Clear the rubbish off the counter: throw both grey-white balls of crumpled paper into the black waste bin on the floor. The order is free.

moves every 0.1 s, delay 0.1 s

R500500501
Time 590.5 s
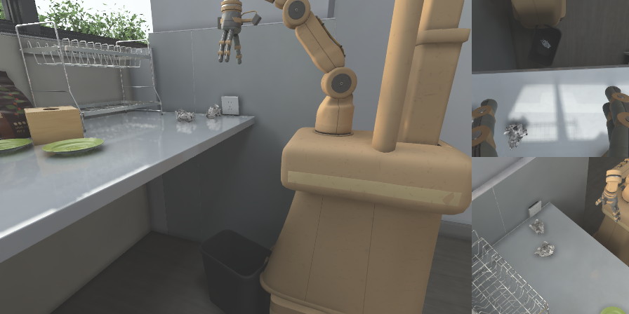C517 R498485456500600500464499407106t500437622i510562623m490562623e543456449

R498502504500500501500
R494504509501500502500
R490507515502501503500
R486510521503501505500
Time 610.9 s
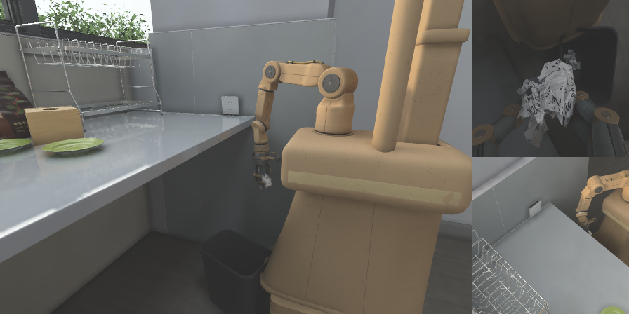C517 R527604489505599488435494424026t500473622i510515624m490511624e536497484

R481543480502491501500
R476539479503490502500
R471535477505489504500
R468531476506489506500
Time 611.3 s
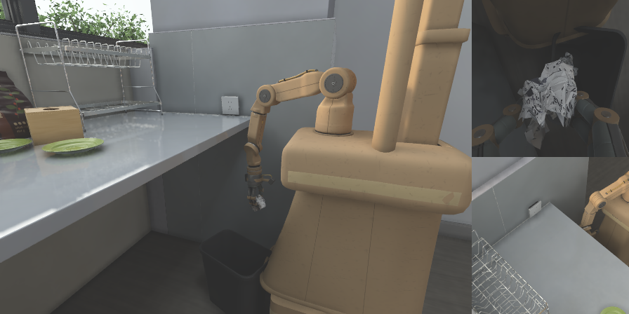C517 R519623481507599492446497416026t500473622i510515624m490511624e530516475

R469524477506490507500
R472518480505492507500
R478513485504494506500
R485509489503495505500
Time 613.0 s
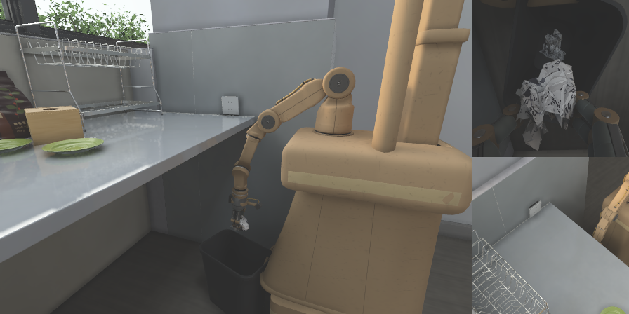C517 R502637468495600504463502407026t500473622i510515624m490511624e529533458

R501497496500498498500t500480504i500526504m500528505
R502495493500496498500t500467501i500542500m500546501
R505491489499494496500t500471499i500538498m500542498
R506487485499492495500i500528495m500530495
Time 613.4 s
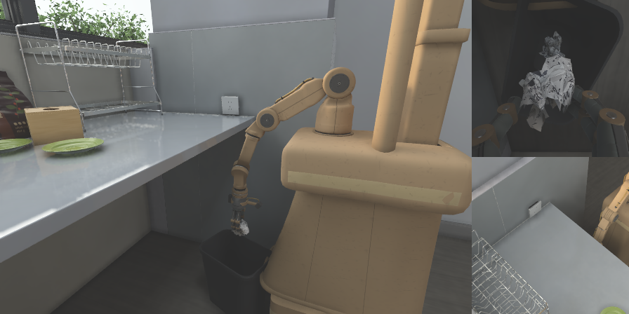C517 R503635466497600504466503406063t500457626i510535628m490533629e527531457

R508482480499490494500t500490497i500514496
R510477476499488493500
R511473474500487492500m500502499
R511471474500486493500t500500499m500501499
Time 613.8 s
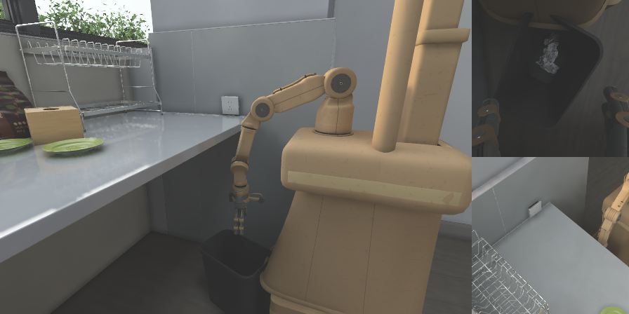C517 R506628457505600503480504402106t500437623i510561624m490562624e522521453

R510472478499488494500
R508474483499489496500
R505479489499492497500
R502485493499495498500
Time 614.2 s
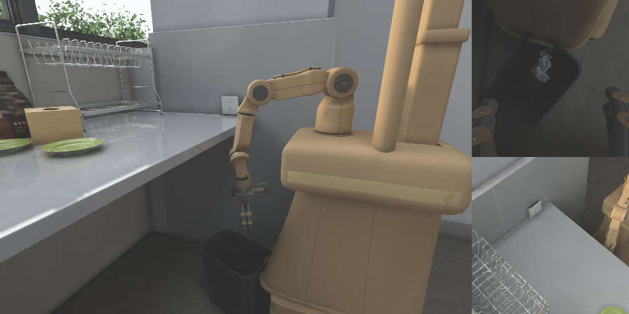C517 R510616448512599505499505400106t500437622i510562623m490563623e518508445

R501492497499497499500
hold
hold
hold
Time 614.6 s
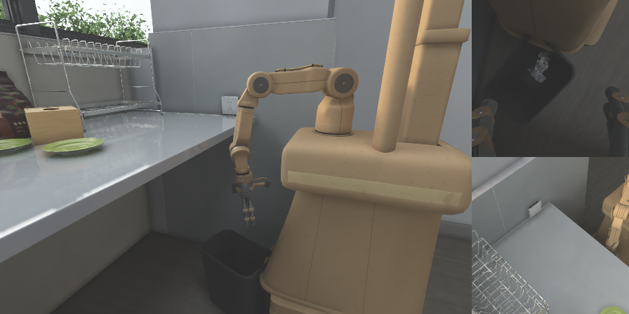C517 R511611446514599505505504400106t500437622i510562623m490563623e518504443

hold
hold
hold
hold
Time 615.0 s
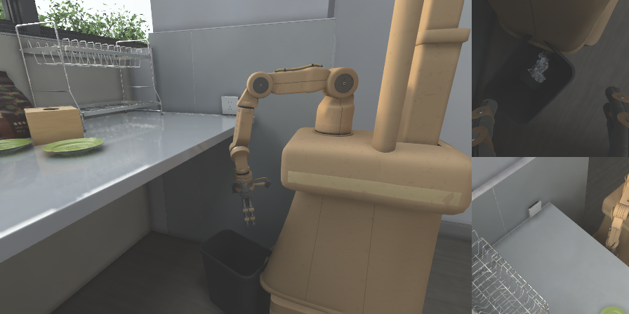C517 R511612446514599505505504400106t500437622i510562623m490563623e518504443

hold
hold
hold
hold
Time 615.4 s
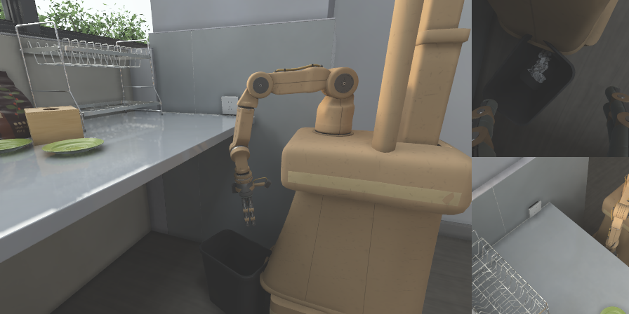C517 R511612446514599505505504400106t500437622i510562623m490563623e518504443

hold
hold
hold
hold
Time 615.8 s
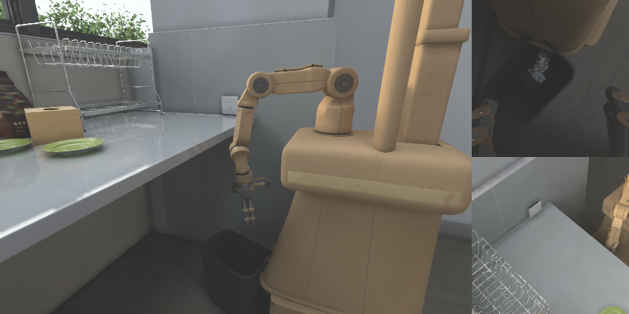C517 R511612446514599505505504400106t500437622i510562623m490563623e518504443

done
